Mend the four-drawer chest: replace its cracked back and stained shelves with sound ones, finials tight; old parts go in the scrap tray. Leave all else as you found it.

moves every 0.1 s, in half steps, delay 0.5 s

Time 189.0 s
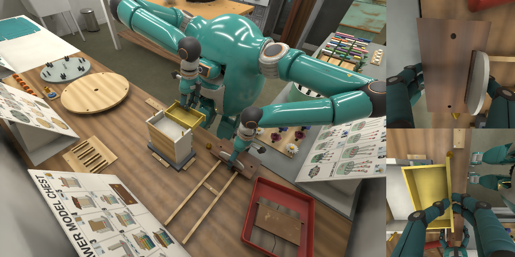C549 R499622386500600502560498580001t500491645i512508647m488509646e442550432 L549658351500600500435500424099t500559646i512443647m488444647e618572340

hold
hold
hold
R492500488
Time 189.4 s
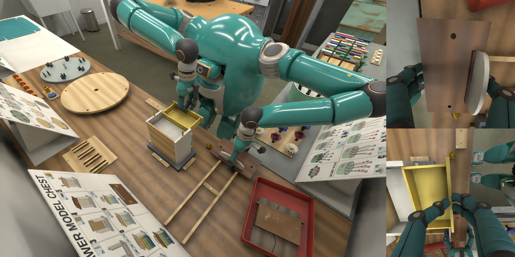C549 R497622384500600503564498577001t500491645i512508647m488509646e442550431 L549658351500600500435500424099t500559646i512443647m488444647e618572340

R482500476
R472502465
R468502460
R469500462
R473500467
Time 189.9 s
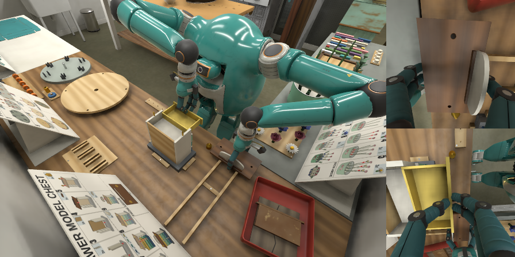C549 R497622382499600502565499576001t500491645i512508647m488509646e443550431 L549658351500600500435500424099t500559646i512443647m488444647e618572340

R479500475
R486502483
R493502492
hold
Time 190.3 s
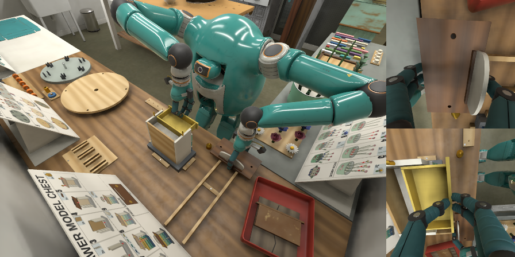C549 R490622375500600503565498576000t500491645i512508647m488509646e443553430 L549658351500600500435500424099t500559646i512443647m488444647e618572340

hold
Rt500508496i500493497m500494497 L500482500
Rt500499500i500499500m500499500 L500460500
Rt500498500i500501500m500501500 L497430499
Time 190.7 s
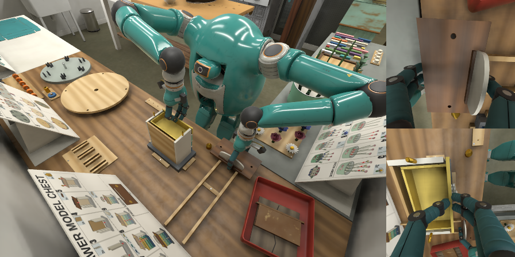C549 R487623371500600503565498576000t500491645i512508647m488509646e443554429 L549658351500600500435500424099t500559646i512443647m488444647e618572340

R500498500t500497500i500503500m500502500 L496408501
R500486500t500497500i500504500m500504500 L489396504
R501470502t500501500i500500499m500500499 L480392509
R499462517t500493500i500508500m500508500 L468396512
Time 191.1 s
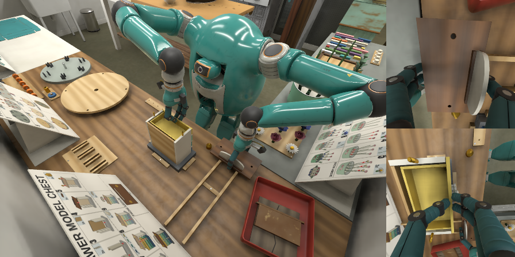C549 R487623371500600503565498576002t500490645i512509647m488509646e443554429 L549655351500600500435500424099t500559646i512443647m488444647e619570341

R498466539t500487500i500513500m500513500 L455404518
R496480566t500487500 L442414529e436478472
R493496588e460476553 L432428543
R482510596 L423454556
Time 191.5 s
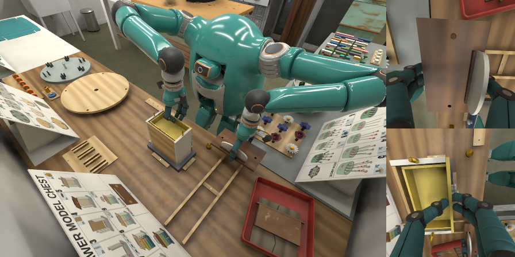C549 R487621371499600503565498576008t500487645i512512647m488512647e443553429 L547636351500600500434500424099t500559646i512443647m488444647e620563344

R469516594 L418476566
R455528584 L419492568
R444534575500498500500 L426498564
R443536564 L444500549
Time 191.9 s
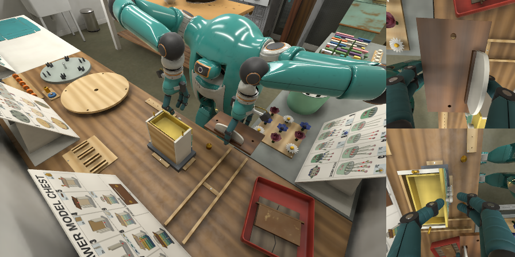C549 R487615381499600502565499576030t500476645i512523647m488523646e437548438 L537616356500600500434500424099t500559646i512444647m488444647e607559339

R447534559500498500500 L464500532
R461524544 L484500516
R475516527500500500500
R487508512
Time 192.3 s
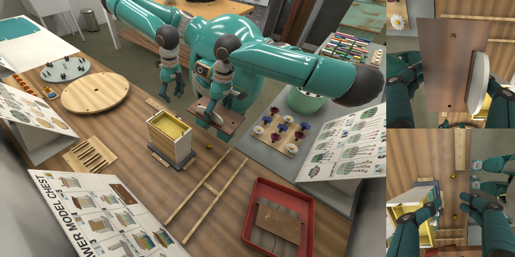C549 R479619400499600502565499576034t500474645i512525647m488525647e425549453 L520612370501600500434500424099t500559646i512444647m488444647e583557334

R495504504500500500500 L499500498503500501500
R500500500
hold
L497498499
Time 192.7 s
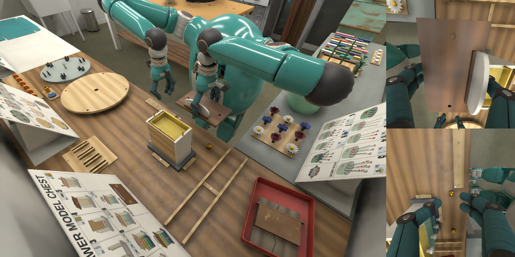C549 R469626412500600501564500577034t500474645i512525647m488525647e419552465 L514612377501600500435500424099t500559646i512444647m488444647e575557334

L487498494e492494502
Re503494501 L470498486498500501500
L446498475
L426498465
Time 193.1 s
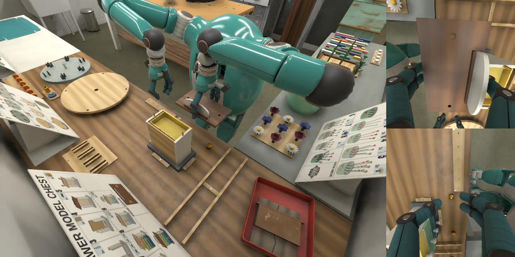C549 R468626413500600501564500577034t500474645i512525647m488525647e418552466 L514612376500600501435501424099t500559646i512444647m488444647e575557334

L416502460
L413498458499500503500
L418498461
L428500466
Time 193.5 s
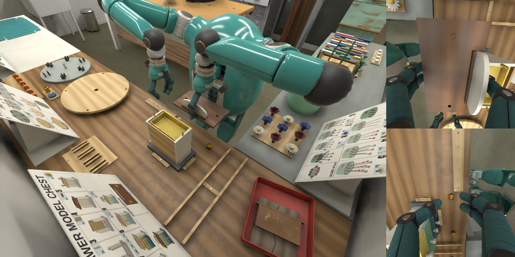C549 R468626413500600501564500577034t500474645i512525647m488525647e419551466 L509611374500600500435500424099t500559646i512443647m488444647e571556335

L453506477
L475512487
L489510493
hold
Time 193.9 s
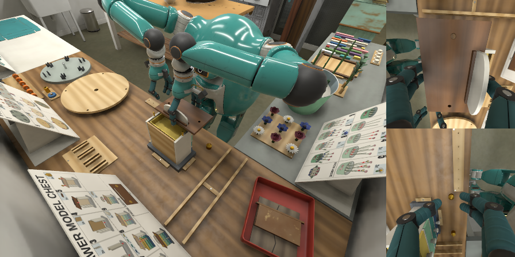C549 R468626413500600501564500577034t500474645i512525647m488525647e419552466 L491612366500600500435500424099t500559646i512444647m488444647e558559336

L500500500498498501500
hold
hold
L500502500502502499500
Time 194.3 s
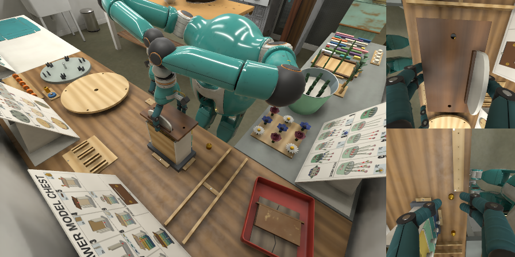C549 R468626413500600501564500577034t500474645i512525647m488525647e419552466 L482614361500600500434499424099t500559646i512444647m488444647e553561337

L500508500
L498512501
L499512503502500499500
hold
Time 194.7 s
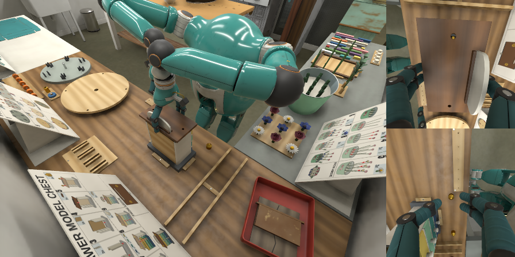C549 R468626413500600501564500577034t500474645i512525647m488525647e419552466 L482614361499600499435499424099t500559646i512444647m488444647e553561337

hold
hold
L500506500
L499514498
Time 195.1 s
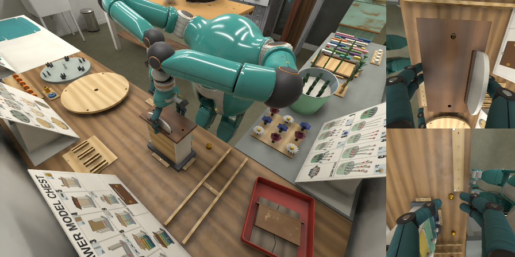C549 R468626413500600501564500577034t500474645i512525647m488525647e419552466 L481616362500600500434500424099t500559646i512444647m488444647e552562337

L500516500
L500514500
L500508500
hold
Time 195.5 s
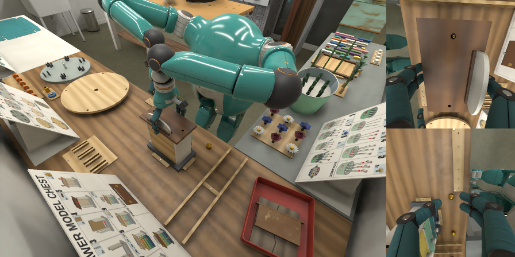C549 R468626413500600501564500577034t500474645i512525647m488525647e419552466 L481617362500600501434500424099t500559646i512444647m488444647e552563337

hold
R506512494 L500500500t500486501i500511501m500511501
R513524489 Lt500495500i500504500m500504500
R526542481 Lt500501500i500499500m500499500
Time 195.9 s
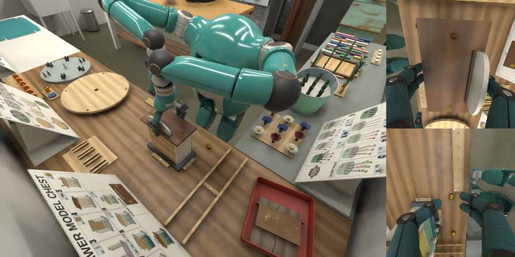C549 R468626413500600501564500577034t500474645i512525647m488525647e419552466 L481620362500600501434500424099t500559646i512444647m488444647e552564337

R534558474 L500496500t500502500i500498500m500498500
R538572473 L502482499t500503500i500497500m500497500
R536576474 L502462499t500503500i500496500m500496500
R526576481e514540451 L507436502t500506500i500494500m500493500
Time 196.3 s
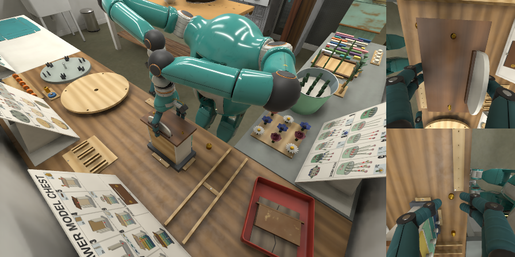C549 R470629412500600501564499577034t500474645i512525647m488525647e419553463 L481620362500600501434500424099t500560646i512443647m488444647e552564337

R513572489 L518422505t500497500i500503499m500503499
R505554496 L552444511t500484500i500510499m500511499
R504536499 L587480516t500485500m500511500
R504518499 L604500517t500490500i500512500m500512500
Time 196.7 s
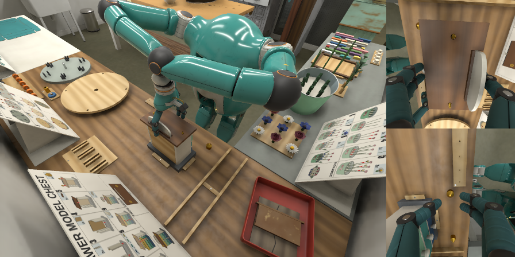C549 R477643406500600501564499577034t500474645i512525647m488525647e422561450 L482616361500600501434500424106t500563645i512440647m488440647e553562337

L607506518t500496500i500513500m500513500e595492489
L603514520t500497500i500513500m500512500
R498498501 L598528519t500495500i500512500m500512500
L580556512t500493500i500512500m500512500
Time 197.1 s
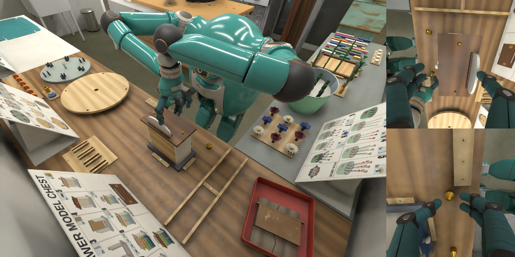C549 R479655405500600501564499577034t500474645i512525647m488525647e423568445 L492605364500600500434500424090t500553646i512446646m488447646e562557336

L559580506t500491500i500512500m500512500
L535596504t500491500i500511500m500511500
L517604501t500489500i500505500m500505500
L506608500t500488500i500504500m500504500e496546489
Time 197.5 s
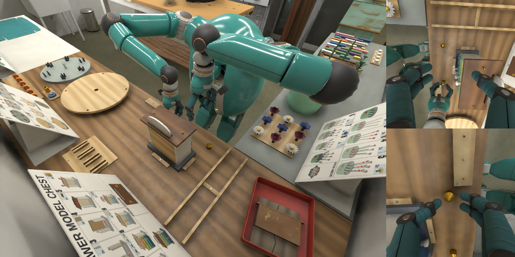C549 R479656405500600501564500577034t500474645i512525647m488525647e423569445 L514608367499600500435500424071t500549646i512460646m488460647e582556334

L500608500t500488500
L494602500t500497499i500505499m500505499
L490592501t500497500i500501500m500501500
L492570501t500495499i500503500m500503500
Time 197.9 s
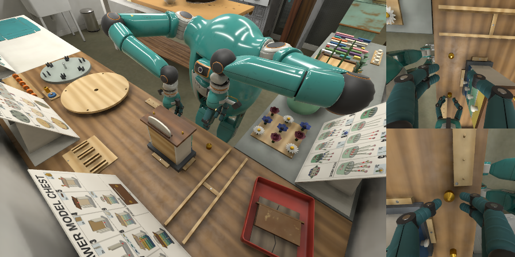C549 R479656404500600501564500577034t500474645i512525647m488525647e423569445 L523630368500600501434501424046t500536646i512473646m488473647e589565332

L496546499t500489498i500506499m500506499
L498522501t500499500i500499500m500499500
hold
Li500496501
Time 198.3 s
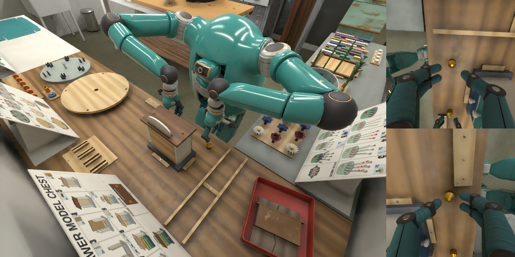C549 R479656404500600501564500577034t500474645i512525647m488525647e423569445 L522649368500600501434501424036t500529645i512476646m488476646e585577330

L500500500
R499502498 L499502498
R496514495 L497512497498500501500
R494524494 L495524497498498501500
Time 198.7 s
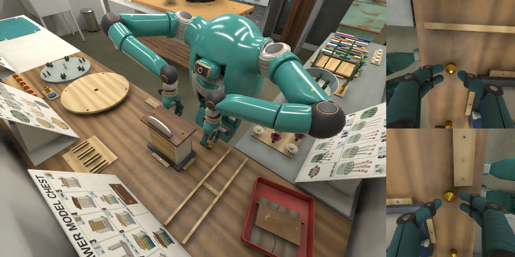C549 R479656404500600501564500577034t500474645i512525647m488525647e423569445 L522655369500600501434501424030t500524645i512477646m488477646e584581330

R494530496 L496528499
R497526499 L497526499
R500516500 L500516500e494502500
Le496496501
hold
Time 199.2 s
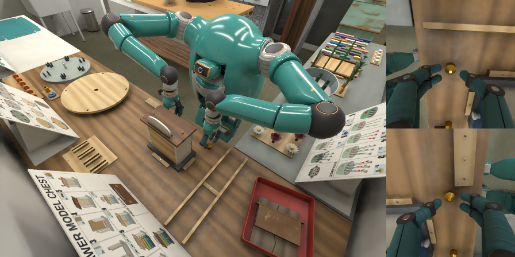C549 R479658404500600501564500577034t500474645i512525647m488525647e423571444 L521657368500600500435500424034t500526645i512475647m488475646e583582330

Rt500504500i500495500m500496500 Lt500496500i500504500m500504500
Rt500505500i500494500m500495500 Lt500495500i500505500
Rt500505500i500494500 Li500505500m500504500
Rt500505500i500494499m500495500 Lt500495500i500505500m500504500
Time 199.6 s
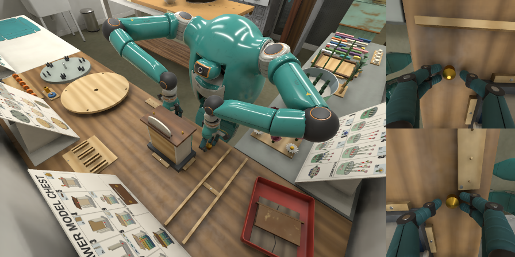C549 R478662404500600501564500577034t500474645i512525647m488525647e423573444 L521662368500600500435500424034t500526645i512475647m488475646e582584330

Rt500505500i500494499m500495500 Lt500495500i500505500m500504500
Rt500505500i500494500m500495500 Lt500495500i500505500m500504500
Rt500499500i500499500m500495500 Lt500498500i500505500m500504500
Rt500502499i500499499m500499499 Lt500501500i500500499m500504500
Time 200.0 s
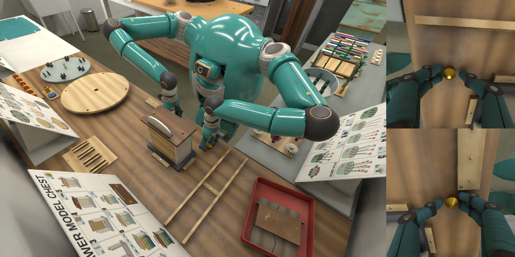C549 R478662404500600501564500577025t500478645i512520647m488521647e423573444 L521662368500600500435500424026t500522645i512479647m488479646e582584330

Rt500505498i500496498m500497499 Lt500499499i500502499m500499500
Rt500510497i500494498m500496498 Lt500495498i500504498m500501499
Rt500507498i500495499m500496499 Lt500491497i500506498m500503498
Lt500492498m500504499
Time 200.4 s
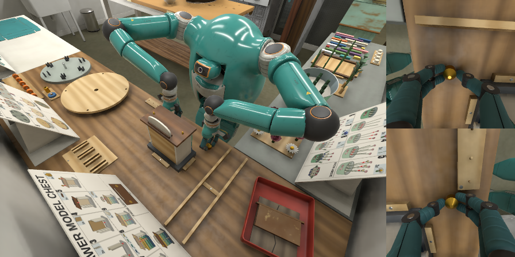C549 R478662404500600501564500577018t500481646i512517647m488517647e423573444 L521661368500600500435500424019t500518646i512482647m488483646e582584330

Ri500495498 Lm500504499
Lt500494498i500507498
hold
hold
